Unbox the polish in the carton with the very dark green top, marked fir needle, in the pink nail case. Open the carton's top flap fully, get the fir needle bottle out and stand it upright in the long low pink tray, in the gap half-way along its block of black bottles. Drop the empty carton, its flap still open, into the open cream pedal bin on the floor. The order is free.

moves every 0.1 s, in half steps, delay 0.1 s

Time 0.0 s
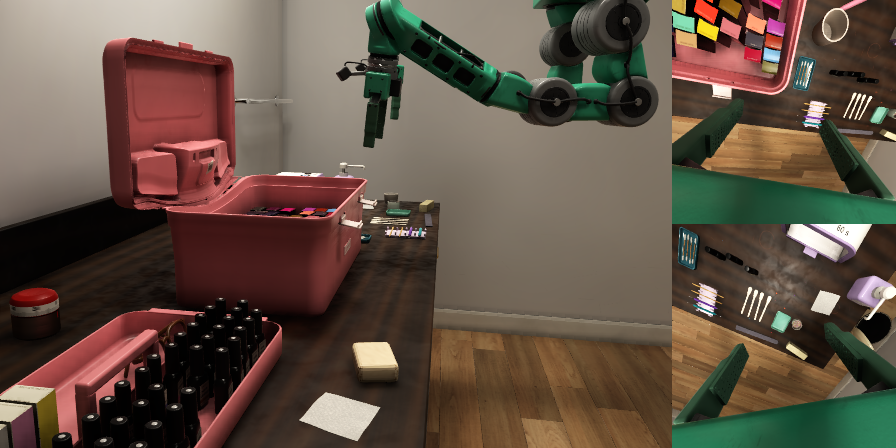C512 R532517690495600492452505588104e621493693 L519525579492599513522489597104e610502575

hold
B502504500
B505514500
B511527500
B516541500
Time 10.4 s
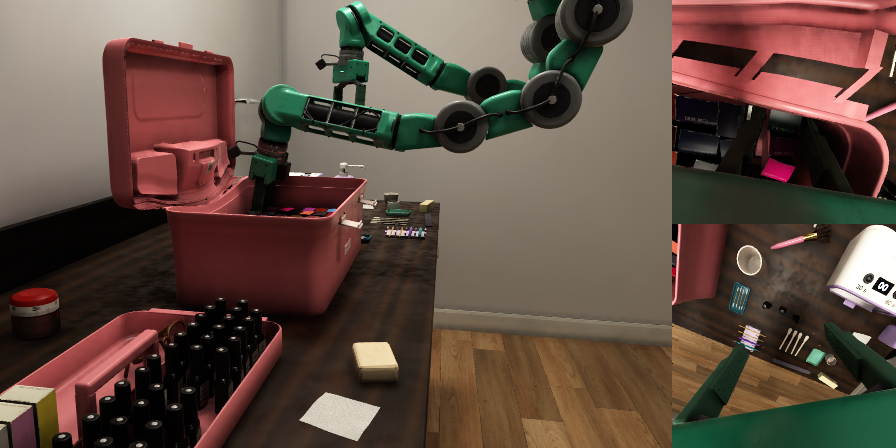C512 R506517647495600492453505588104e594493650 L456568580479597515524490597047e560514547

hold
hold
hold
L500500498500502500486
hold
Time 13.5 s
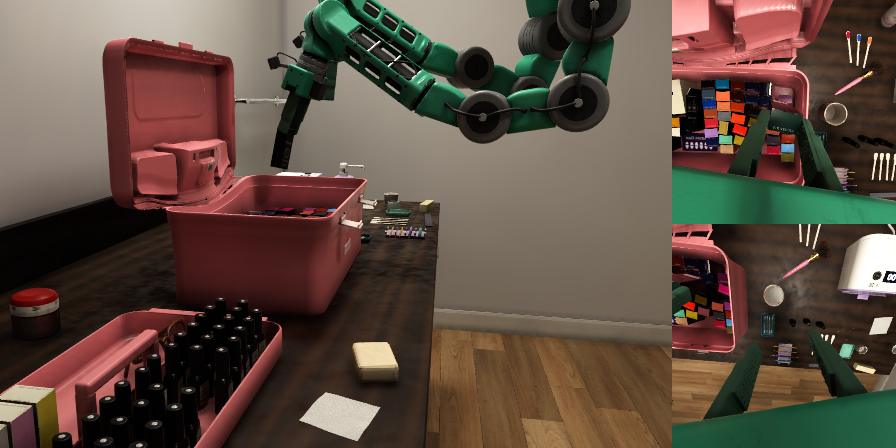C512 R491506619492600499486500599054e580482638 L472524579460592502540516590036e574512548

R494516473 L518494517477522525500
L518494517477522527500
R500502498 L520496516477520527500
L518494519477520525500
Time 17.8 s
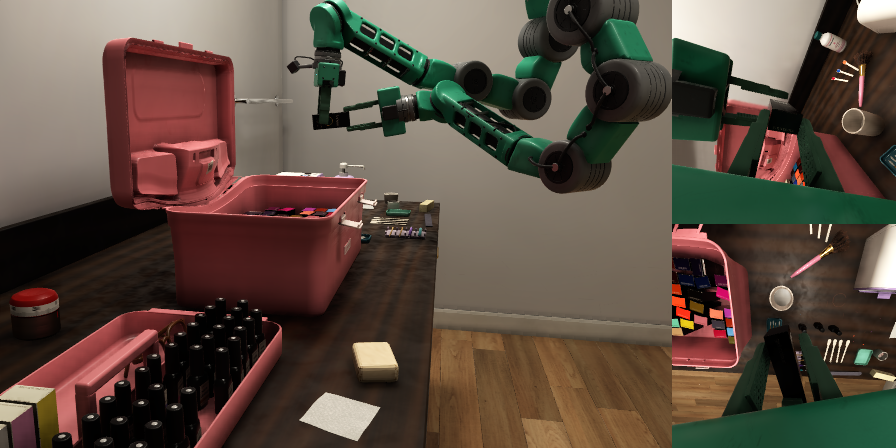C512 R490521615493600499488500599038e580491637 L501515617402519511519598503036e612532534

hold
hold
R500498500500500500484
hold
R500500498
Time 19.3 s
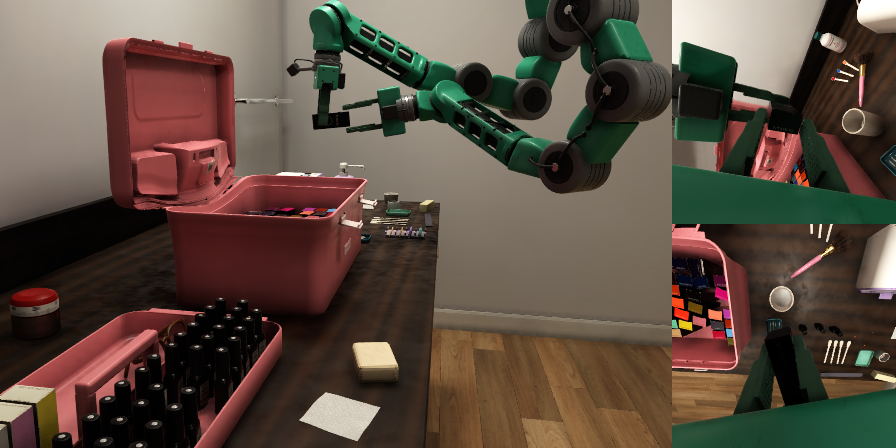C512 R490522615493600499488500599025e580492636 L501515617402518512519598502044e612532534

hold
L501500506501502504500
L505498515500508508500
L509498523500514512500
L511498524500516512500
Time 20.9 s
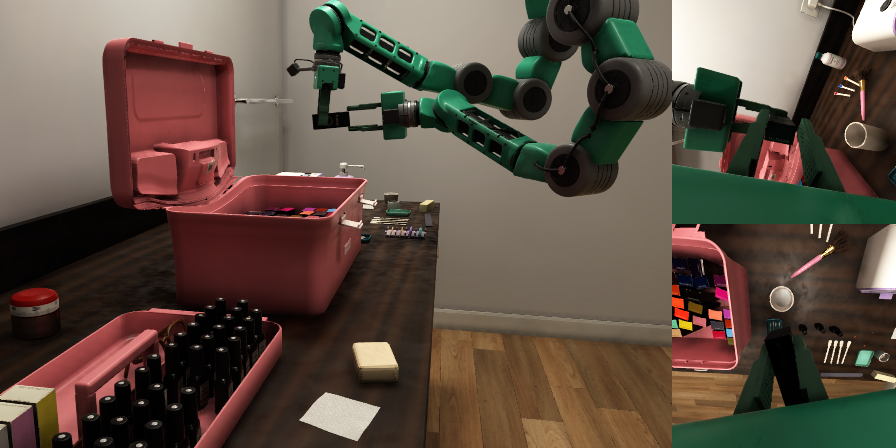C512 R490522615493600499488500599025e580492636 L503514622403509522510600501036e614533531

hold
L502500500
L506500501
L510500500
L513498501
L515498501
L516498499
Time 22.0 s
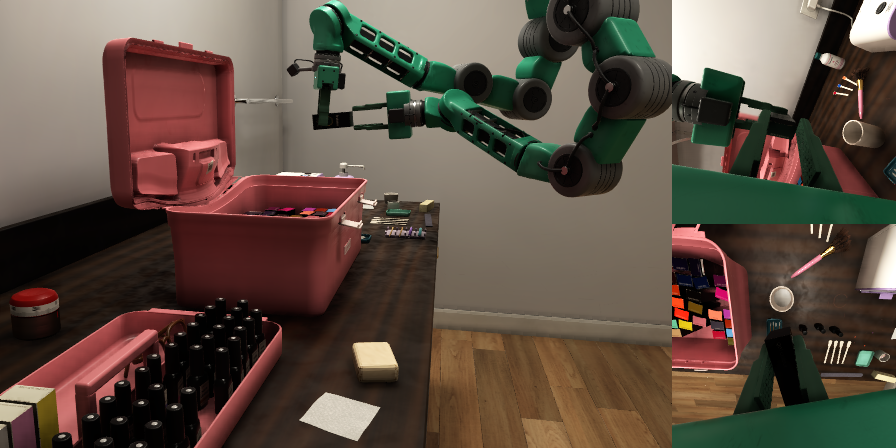C512 R490522615493600499488500599025e580492636 L506514622403509522510600501034e615533529

hold
hold
L500500500500500500506
hold
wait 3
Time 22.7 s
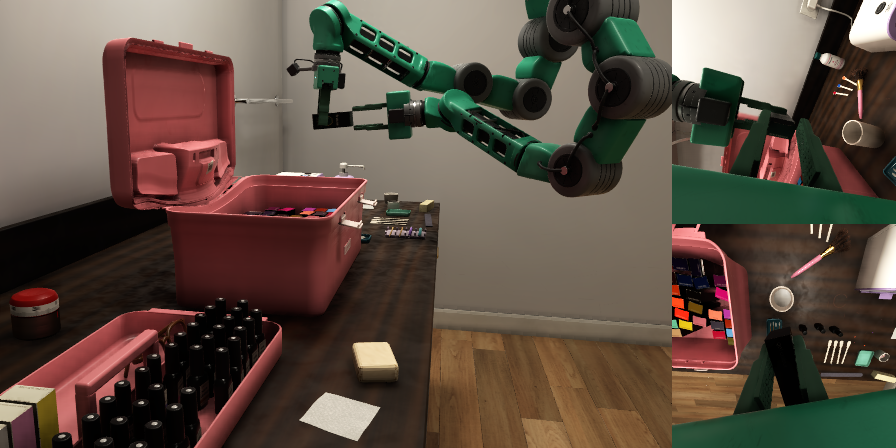C512 R490522615493600499488500599025e580492636 L506514622403509522510599501034e615533529

hold
hold
L496500501
L490500500500500500494
L488500500
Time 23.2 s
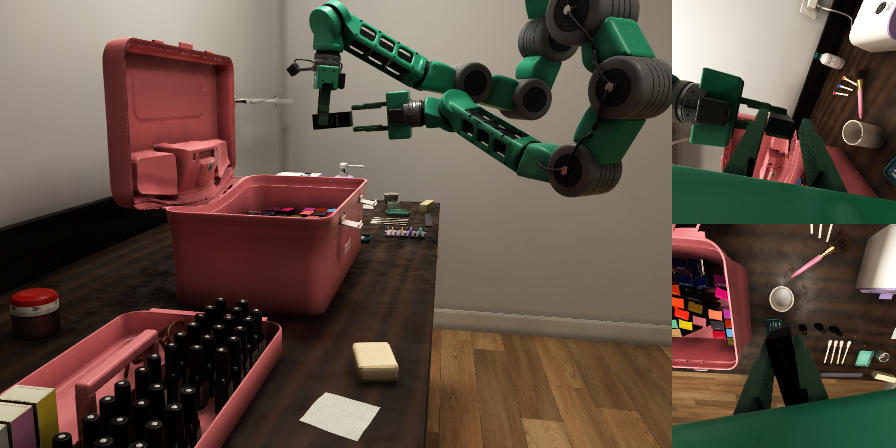C512 R490522615493600499488500599025e580492636 L505514622403509522510599501040e615533530

hold
hold
hold
L504500497
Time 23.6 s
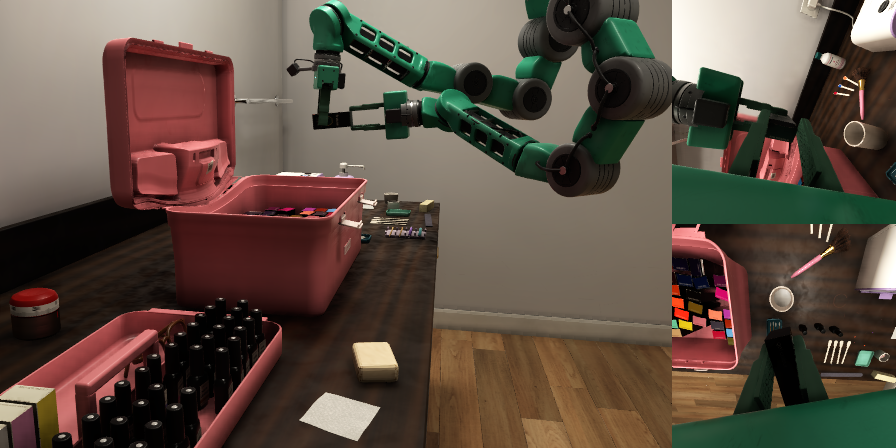C512 R490522615493600499488500599025e580492636 L504514622403509522510599501035e614533530

L509498494
L514498489
L517498484
L516498480
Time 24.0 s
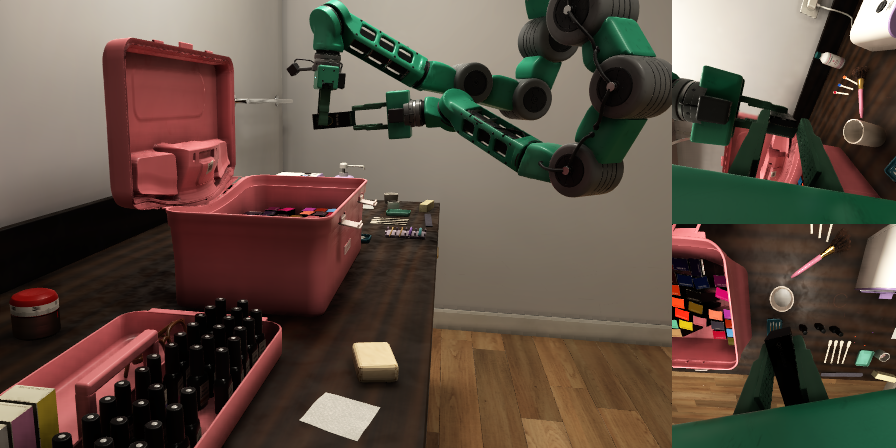C512 R490522615493600499488500599025e580492636 L507514620403510523510599501035e616533528

L514498477
L509500476
L503500475
L497502476
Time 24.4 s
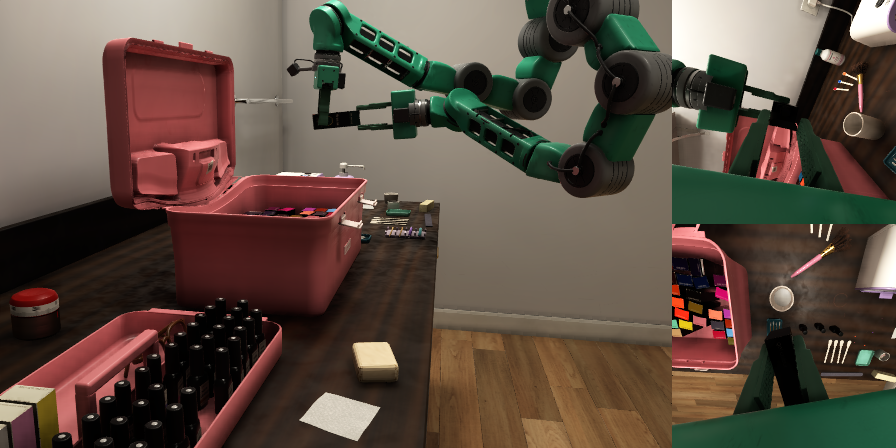C512 R490522615493600499488500599025e580492636 L508514615403510523510599501035e618532524

L493502475
L489502478
L490502484
L494500489
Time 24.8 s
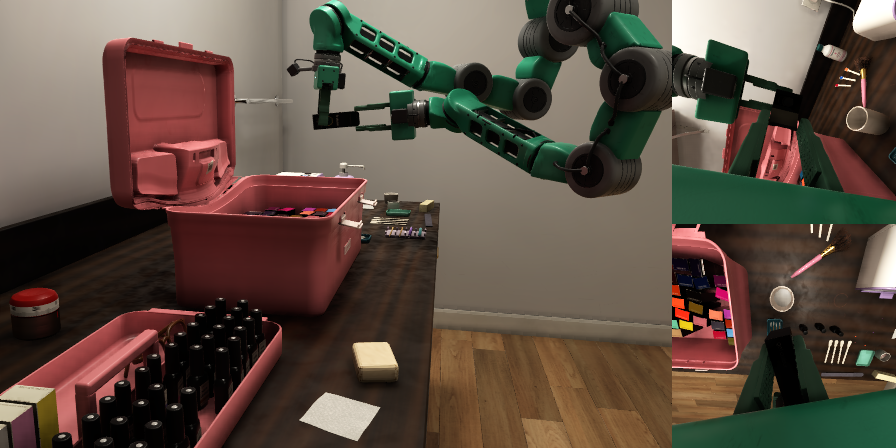C512 R490522615493600499488500599025e580492636 L507514611403509523510599501035e620532522

L497500495
hold
hold
L500500500500500500500
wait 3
L500500500500500500510
hold
hold
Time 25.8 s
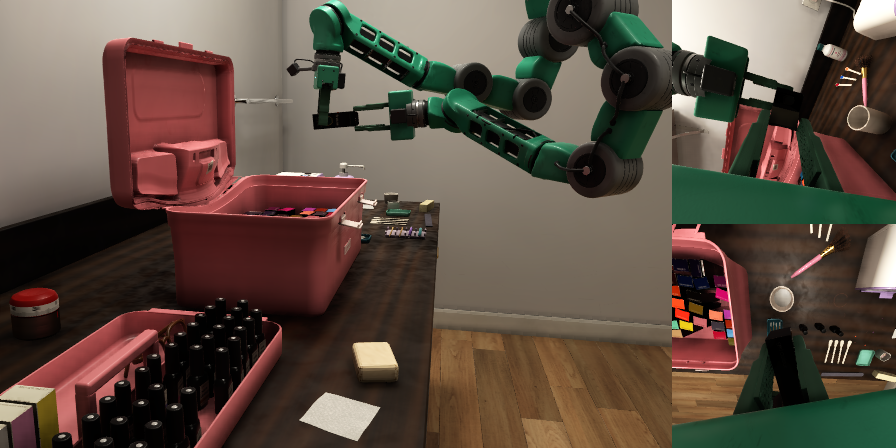C512 R490522615493600499489500599025e580492636 L506514611403509523510599501035e621532522

L500500498
hold
hold
L500500502
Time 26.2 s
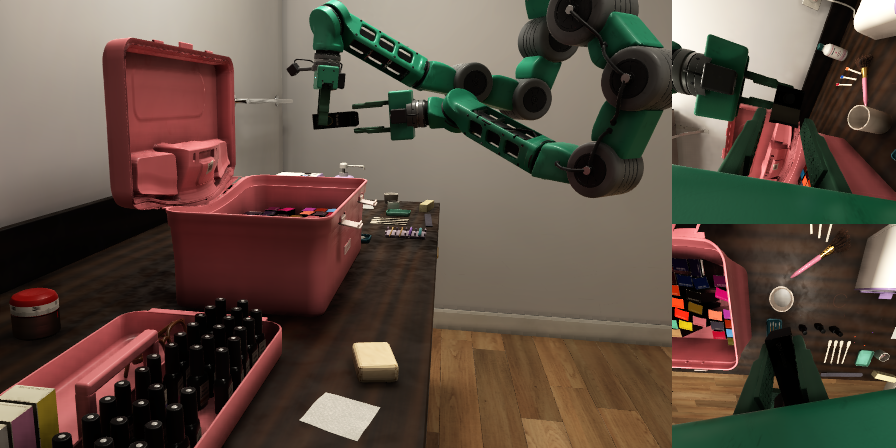C512 R490522615493600499488500599025e580492636 L506514611403509523510599501045e621532522

L500500508500498500500
L502500518
L500500531
L500498537
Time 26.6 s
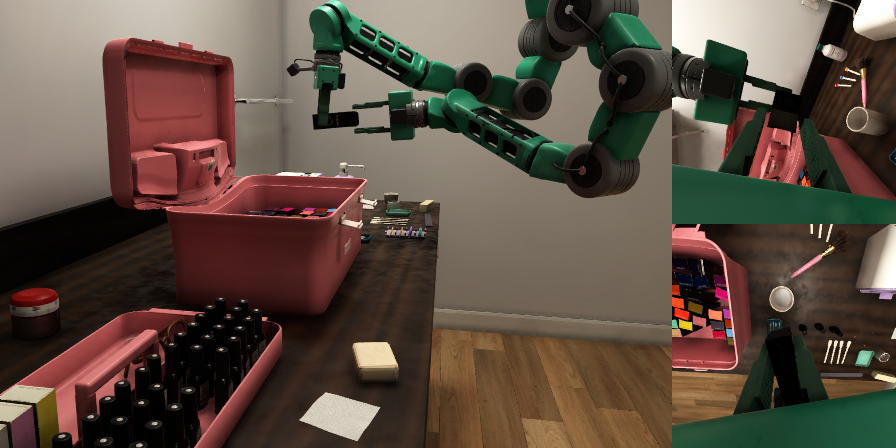C512 R490522615493600499488500599025e580492636 L507514613403509522510600501045e620532523

L499500533
L497500527502500500476
L495504515
L495508507
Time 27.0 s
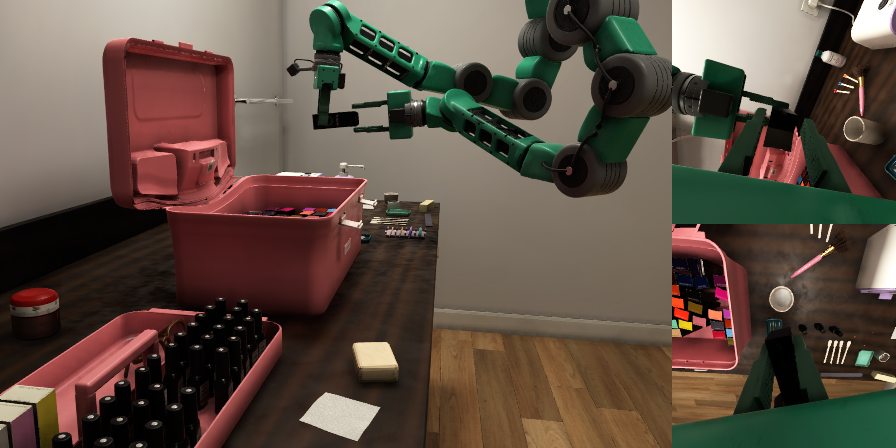C512 R490522615493600499488500599025e580492636 L506514620403509522510599502045e616533528

hold
hold
hold
hold
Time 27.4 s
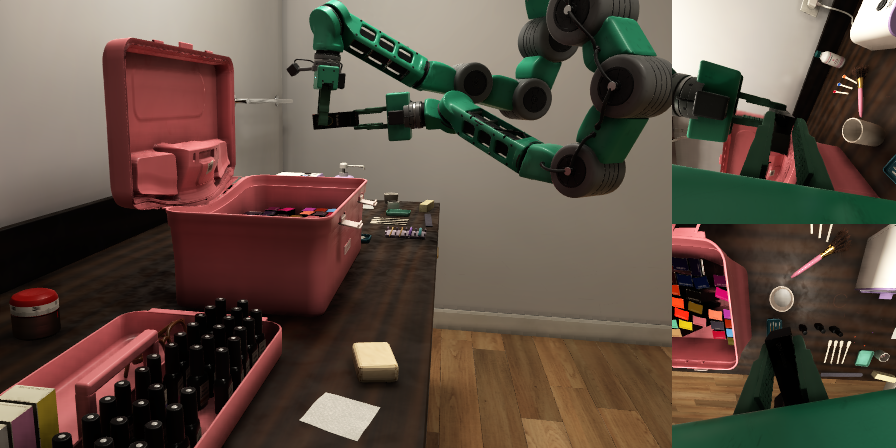C512 R490522615493600499488500599025e580492636 L506515620403509522510599502021e616533528

hold
R498496500499500504500 L498500498499500504500
R498492500498500511500 L496500499498500511500
R496488499498500521500 L494500499496500521500
R496486499497500527500 L494498499496500527500
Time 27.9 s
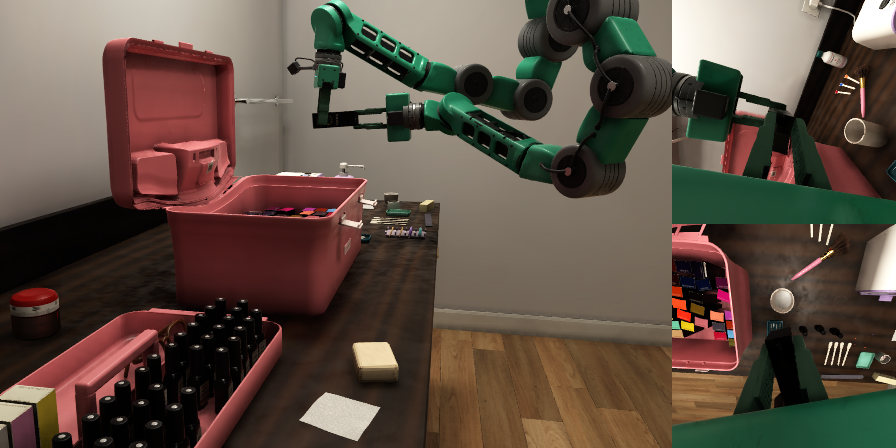C512 R489521615488599498488501599025e583495637 L505515620403505522505600501021e616534528

R496484499496500529500 L496500499496500529500
R496480501496500531500 L496498499496500531500
R496478501496500531500 L498498500497500533500
R496478501496500531500 L500498500497500533500
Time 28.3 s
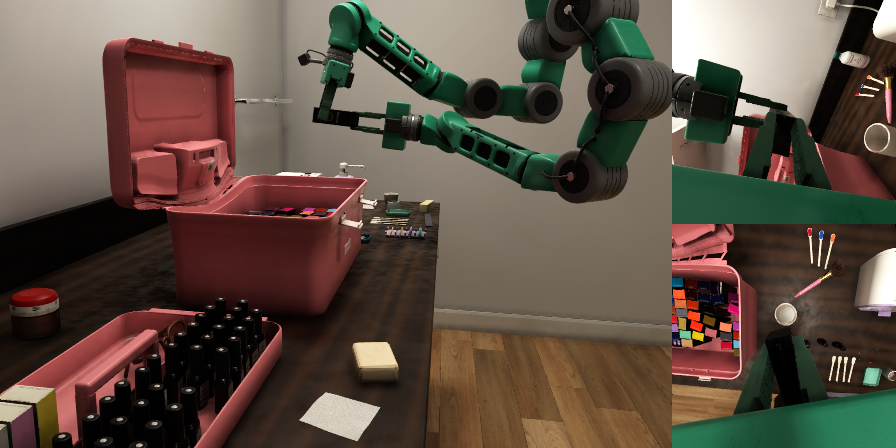C512 R488517615467594496488500599025e590504638 L504514619404485522484599498021e617536527

R498482500496500529500 L500498500496500531500
R500484500496500529500 L500498500496500527500
R500484498497500525500 L500498502497500525500
R500486498496500521500 L500498502497500523500
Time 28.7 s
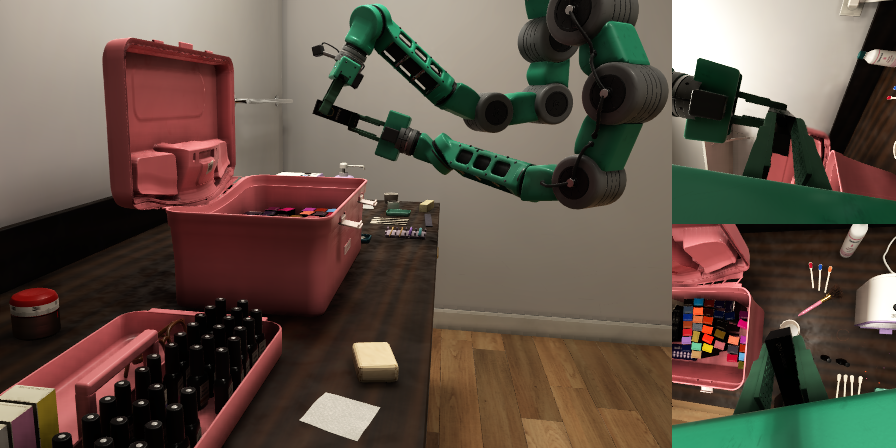C512 R488514615451587494488500599025e596510639 L504514619408468523467594496021e616538527

R500488500498500519500 L500500500498500521500
R502488502498500519500 L500498498498498519500
R504488499498500519500 L500500498498498519500
R502488500498500519500 L500498500498500519500
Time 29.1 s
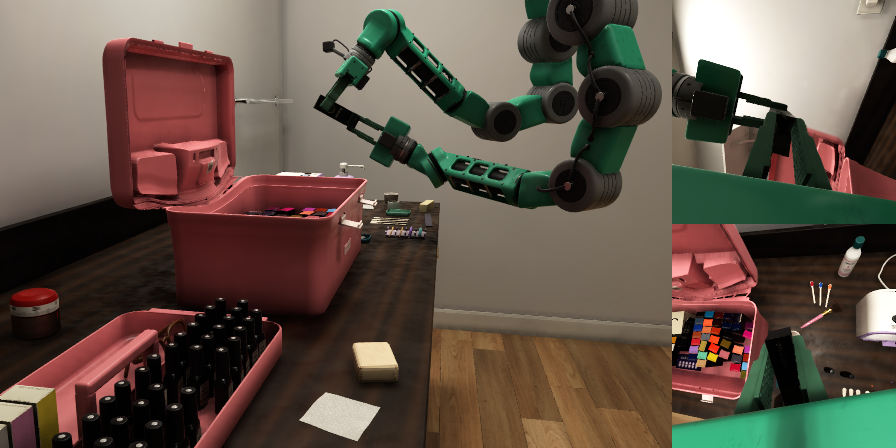C512 R488511615439579492488500599025e602516640 L504514620414455523453588495021e616540529

R502490502498500519500 L500498500498500519500
R502488502497500517500 L500498500497500517500
R502492502499500513500 L500500500499500513500
R502494500498500511500 L500500500498500509500
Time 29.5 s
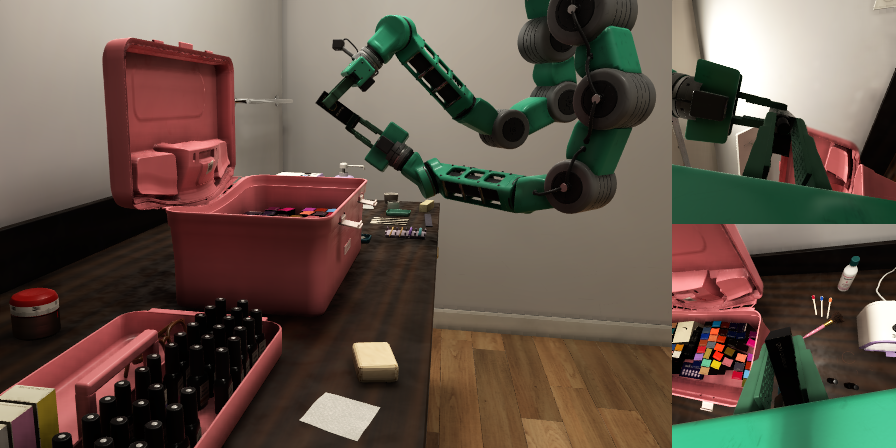C512 R489508615428569491488500599025e608521642 L504514620421444524441581493021e614541531

L500498500
L500500500500500502500
hold
hold
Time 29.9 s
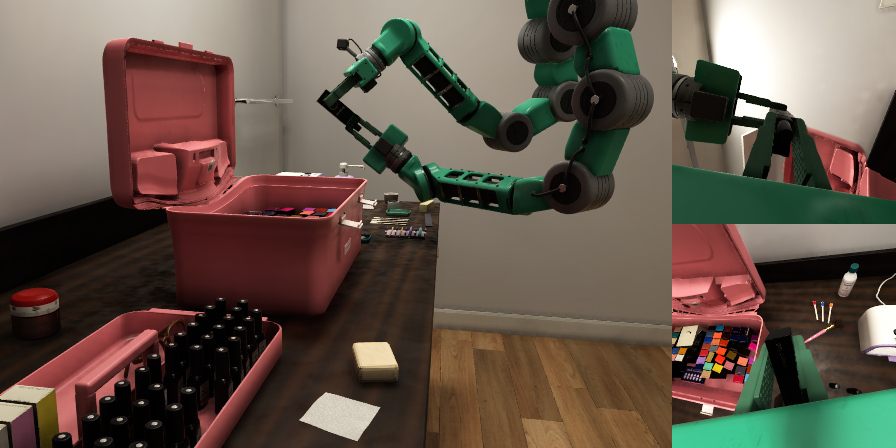C512 R489508615426566491488500599025e609522642 L504513620422442524439579493021e614541532

hold
R500500500
L500500500500500500488
hold
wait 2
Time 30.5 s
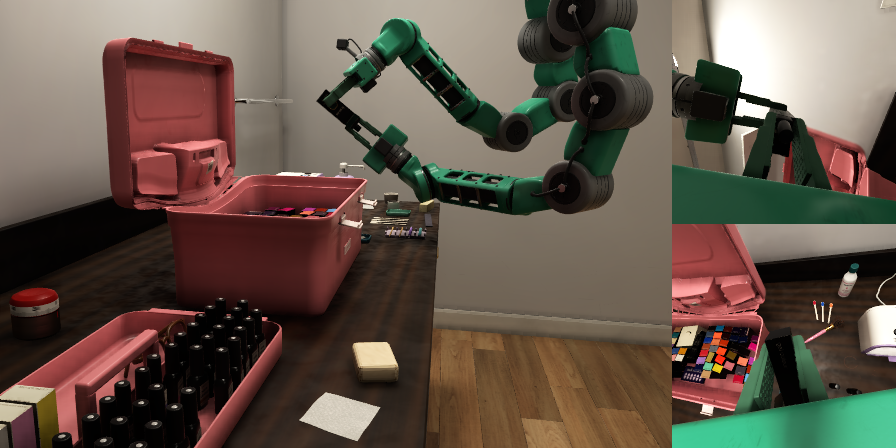C512 R489508615426566491488500599025e609521642 L504514620422442524439579493021e613541532

hold
hold
hold
L500500500500500500494
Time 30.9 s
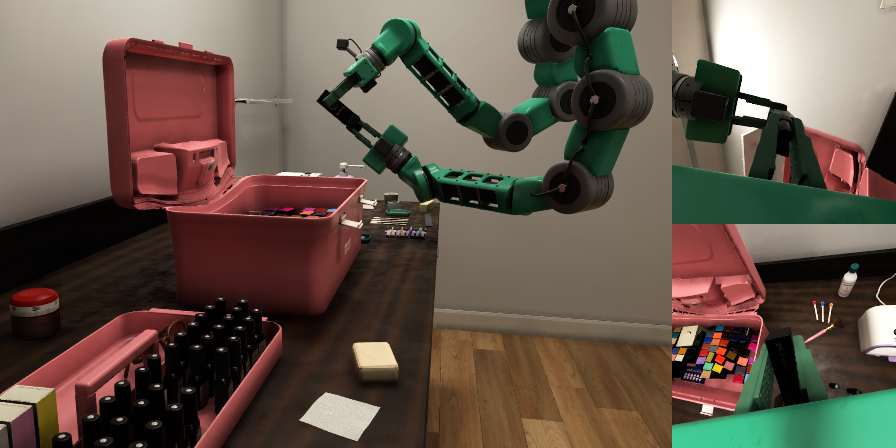C512 R489508615426566491488501599025e609521642 L504514620422442524439579493015e613541532

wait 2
R494496499 L506504501
R490490500 L512510500
R482484504 L520518496
R478480513 L526522488
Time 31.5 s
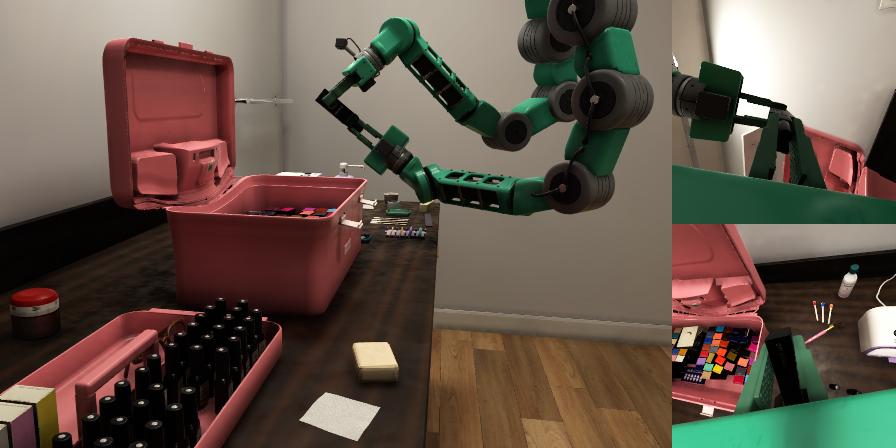C512 R488507615426567491488501599025e608521642 L505515620422442524439579493015e614541531

R482480530 L523522471
R490484549500502498500 L514518450502500498500
R503496565501504494500 L503508436505498495500
R515506570500506490500 L497500429512494489500
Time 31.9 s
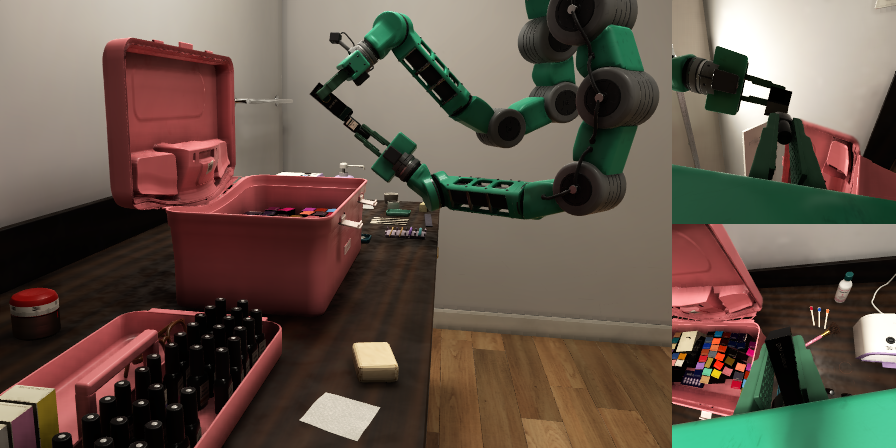C512 R485503622427567491489501599025e604519644 L509519613422443524440579493015e620540524

R524518568501508484500 L491490428519490482500
R530526567500512480500 L488488431522490477500
R533528562499514478500 L486484433525488474500
R535530562499516476500 L486484433525488472500
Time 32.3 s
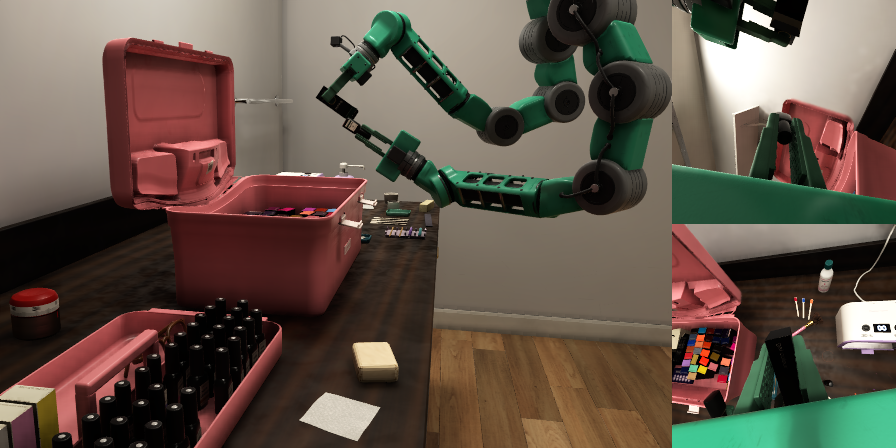C512 R490507636434575495495502600025e606518647 L508517598414451513451587500015e625538519

R535530562501516475500 L488484435527488472500
R535530562501514473500 L488486435525488472500
R537530562499514476500 L489486437525488472500
R537528562499514476500 L489486437525488472500
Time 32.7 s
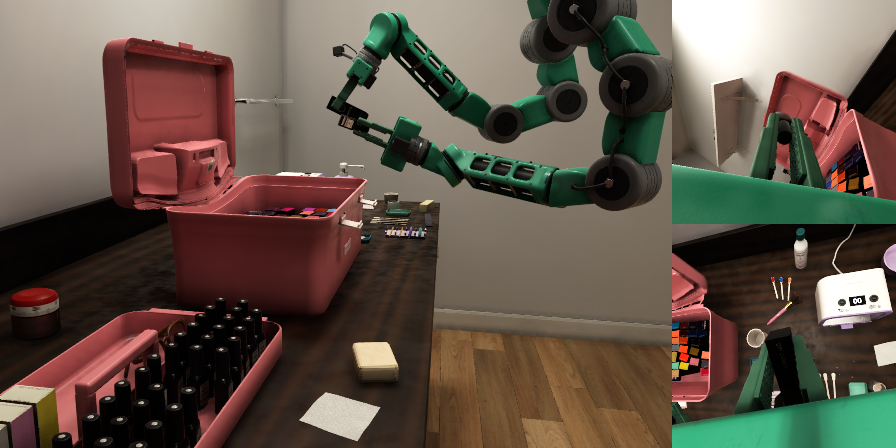C512 R497513649448585501506502600025e606515649 L505514585405468499468594513015e629535515

R537530560501514475500 L491486437527488472500
R532524557501514477500 L490488435527488472500
R525520544500512482500 L490488435527488472500
R519514531499508486500 L491488438525488474500
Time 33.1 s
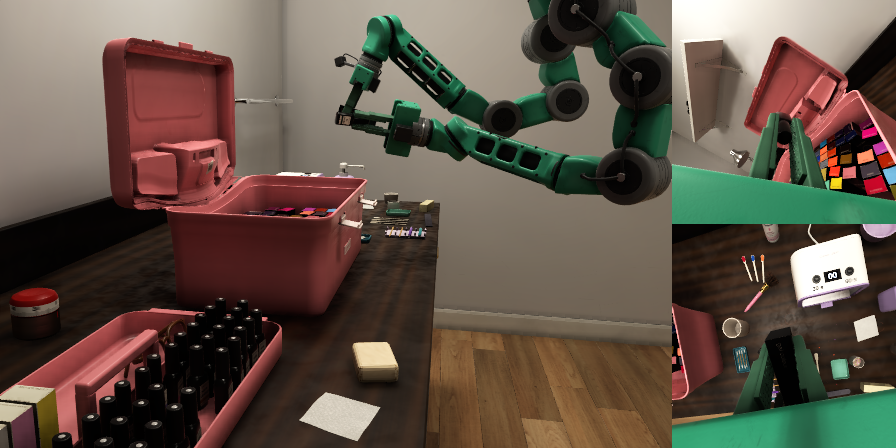C512 R504518659460592505515501599025e606513651 L503512574402486488483595527015e631533514

R512508516 L491486437525486472500
R504504507 L491488437525486472500
L493488438527488472500
L496488440527488472500
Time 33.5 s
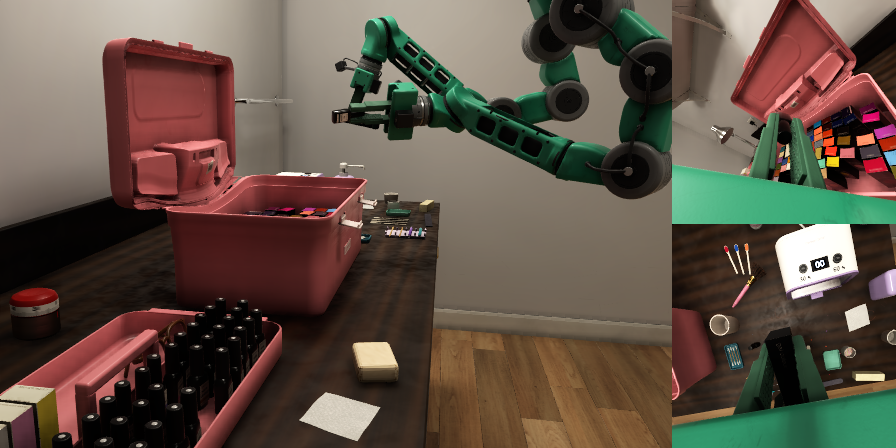C512 R506520663466594505518501598025e606512652 L501509560403510478500590544015e633530517

L496488440525488472500
L494490440525488472500
L490496441525488472500
L487504439527488472500
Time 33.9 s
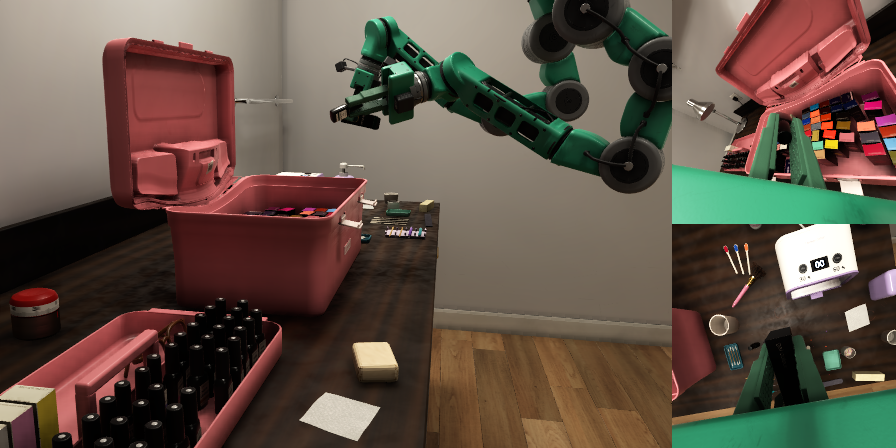C512 R506520663466594506518501598025e606512652 L500507547409533475512579560015e631528524

L483512440525488472500
L481516439525488472500
L479518439525488472500
L479518439527488472500
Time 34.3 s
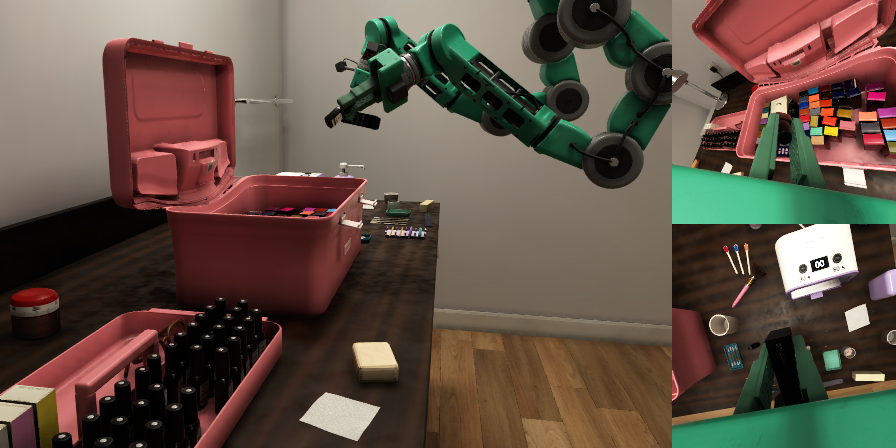C512 R506520663466594506518501598025e606512652 L497509537418552475520566573015e625528529

L480518441525488472500
L482516442525488472500
L482518442525488472500
L482516442525488474500
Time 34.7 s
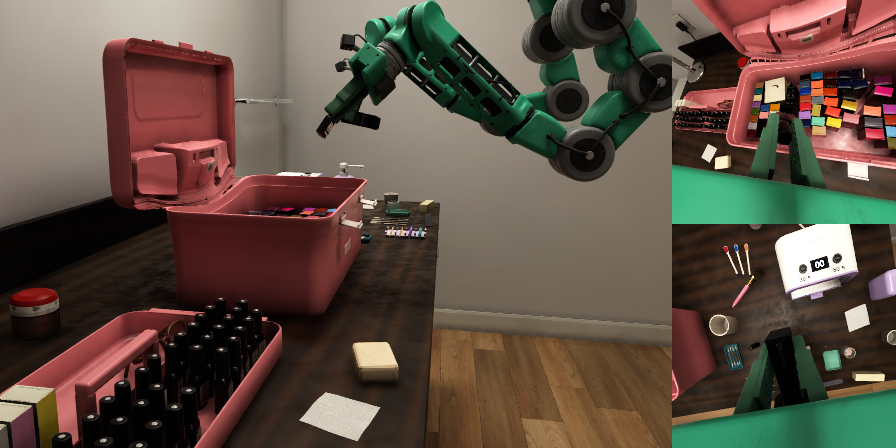C512 R506520663466594506518501598025e606512652 L493513525432571480524547585015e611525533

L482516442525488474500
L482514444525488472500
L482514444525488472500
L482512444525488472500
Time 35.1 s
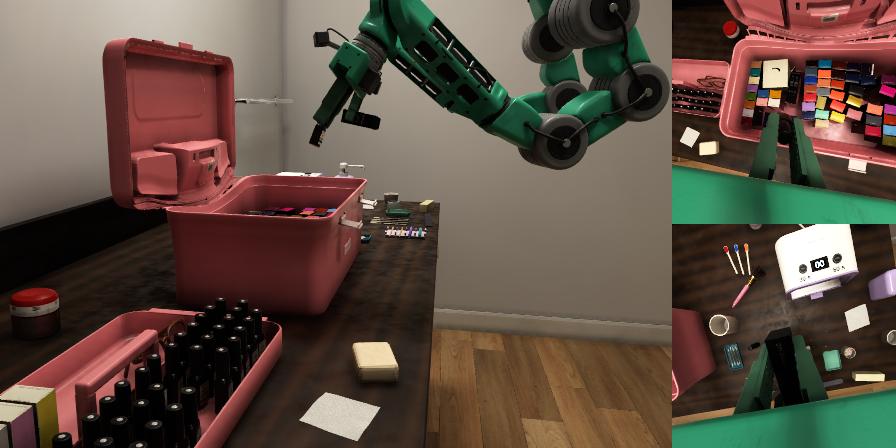C512 R506520663466594506518501598025e606512652 L489517514448585489524526593015e597519531

L483512446523490475500
L484510452522490477500
L488508464517492482500
L493504475512496487500
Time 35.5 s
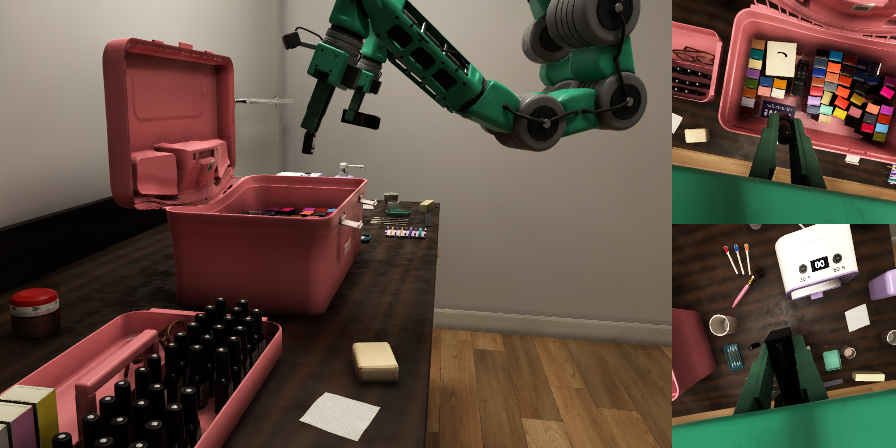C512 R506520663466594506518501598025e606512652 L485519502467594503519504598015e582509523

L498504488505498495500
hold
hold
hold
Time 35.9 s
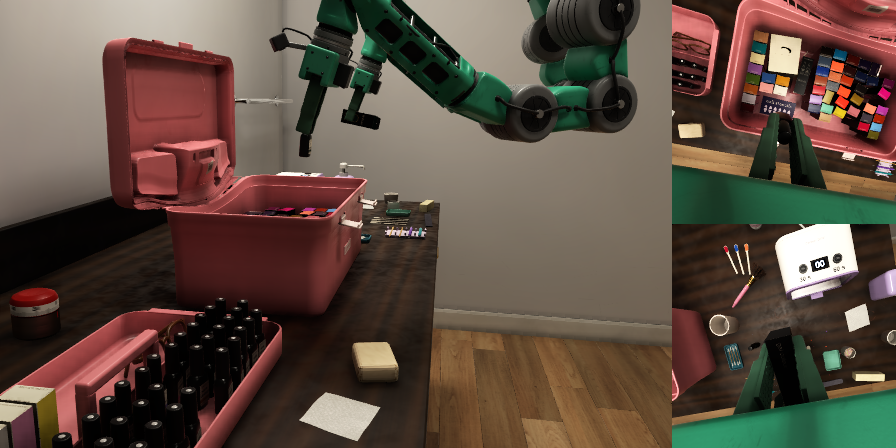C512 R506520663466594506518501598025e606512652 L484520500470595506518500598015e580507522

hold
B500502500
B500508500
B501518500
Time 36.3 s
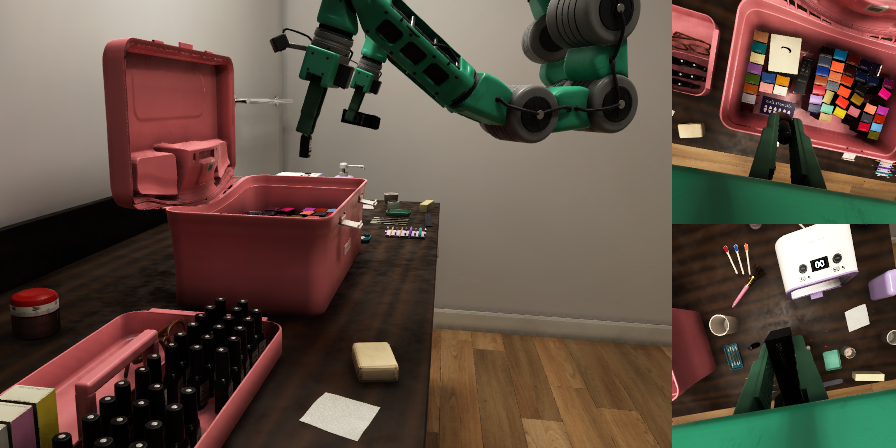C512 R506520663466594506518501598025e606512652 L484520500470595506518500598015e580507522

R499500496 B501528500
B502537500
B502545500
B502552500
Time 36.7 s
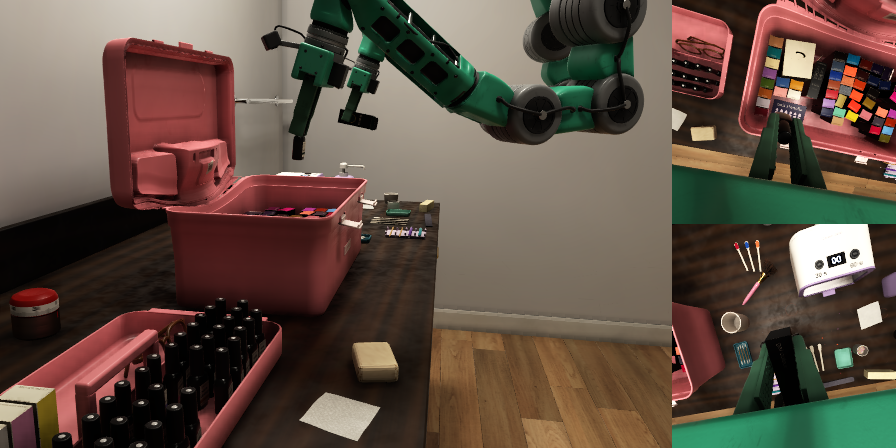C512 R503520649466594506518501598025e603512637 L481520485470595506518500598015e577508507

B502559500
B503565499
B503569499
B503571500
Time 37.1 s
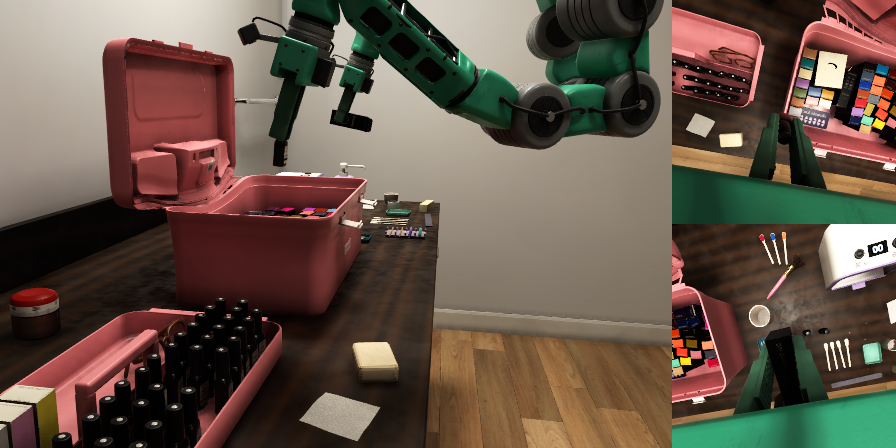C512 R498520627466594505518501598025e599512619 L476520463470595505518500598015e573508489

B503573500
B503573500
B503572500
B503570500
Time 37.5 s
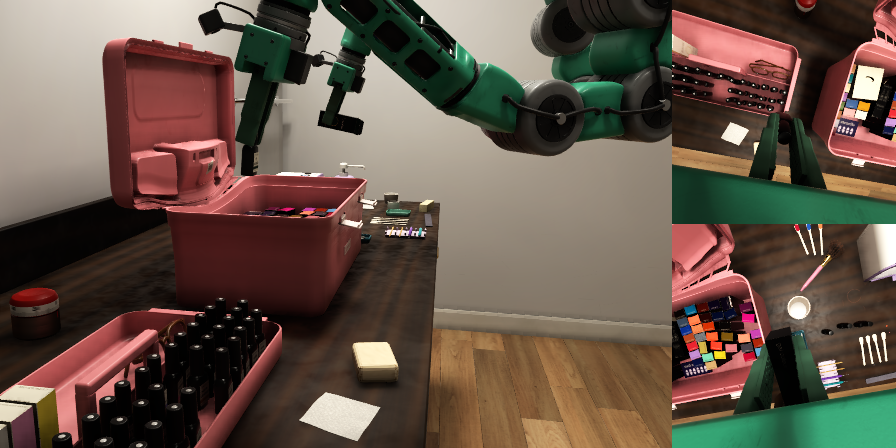C512 R491520598466594506518501598025e592512590 L469520434470595506518500598015e566508460

B503566500
B503562500
B503556500
B502548499
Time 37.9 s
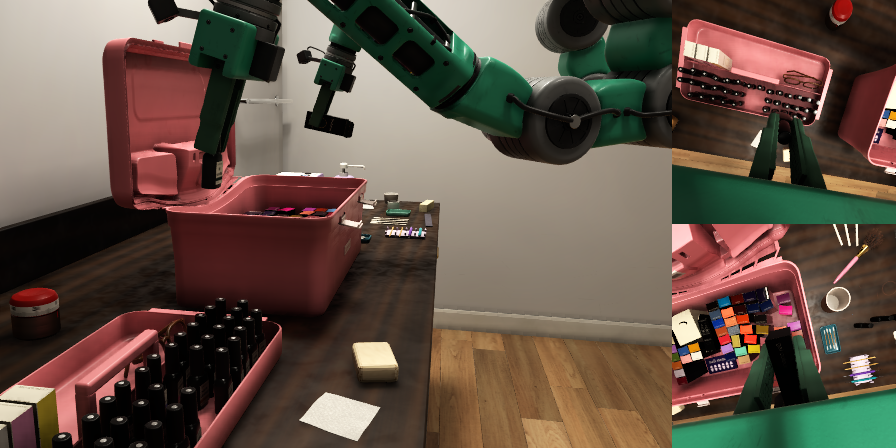C512 R485520571466594506518501598025e586512563 L463520408470595505518500598015e560508433

B502540499
B501531500
B501522500
B500512500
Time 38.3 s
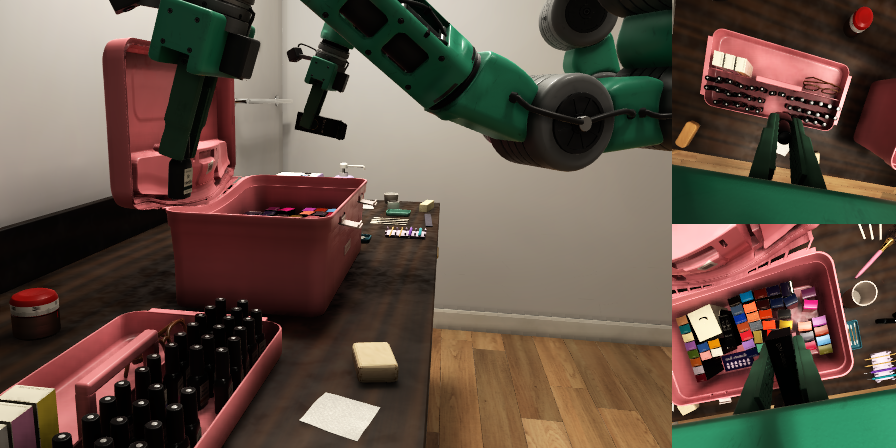C512 R482520555466594506518501598025e582512544 L459520392470595505518500598015e556507414

hold
hold
hold
hold
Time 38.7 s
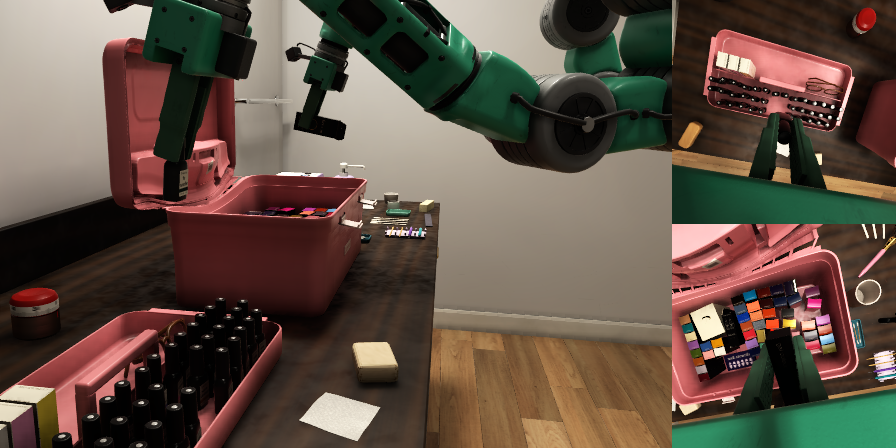C512 R482520555466594506518501598025e582512543 L460520391470595506518500598015e556507413

hold
hold
hold
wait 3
L500514500
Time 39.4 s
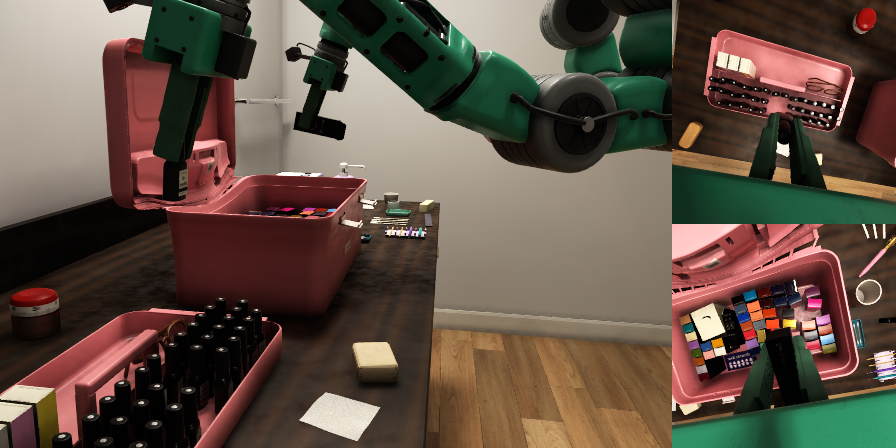C512 R482520555466594506518501598025e582512543 L459520391470595506518500598015e556508413

L502530500
L504558499
L504578499500500498500
L504598499
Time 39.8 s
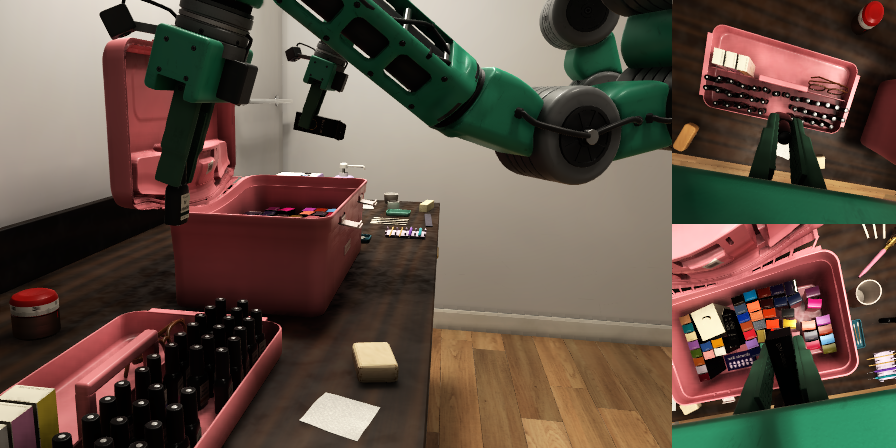C512 R482520555466594506518501598025e582512543 L460530391471596506518500598015e558513414

L504602499500500498500
L505606497
L505604497500498498500
L504600497
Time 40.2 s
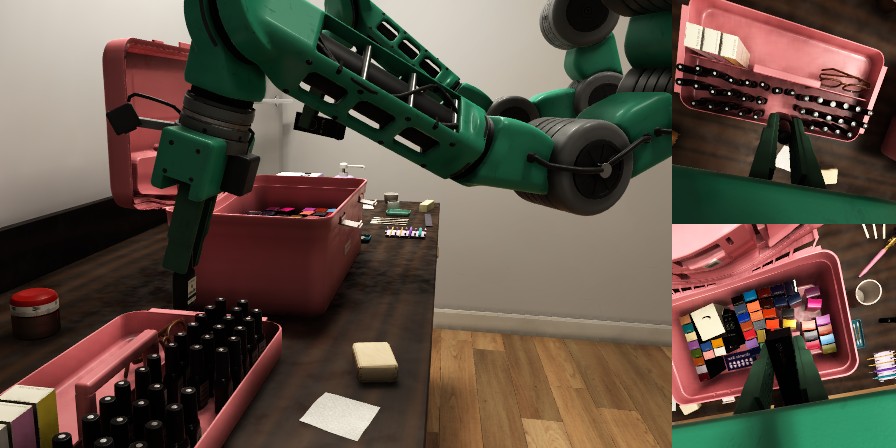C512 R482520555466594506518501598025e582512543 L461551390472596505518500598015e563521416

L502594500
L502580500
L502570500
L500560500
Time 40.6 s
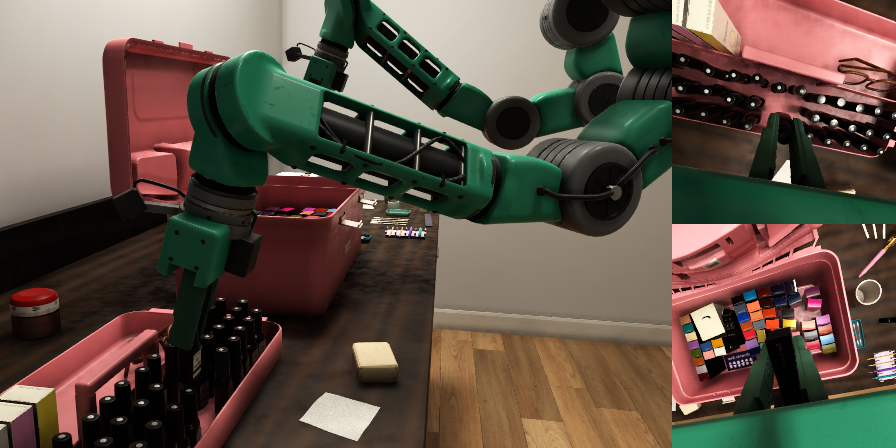C512 R482520555466594506518501598025e582512543 L461568390473596505517500598015e566526417

L500554500
L500538500
L500526500
L500512500
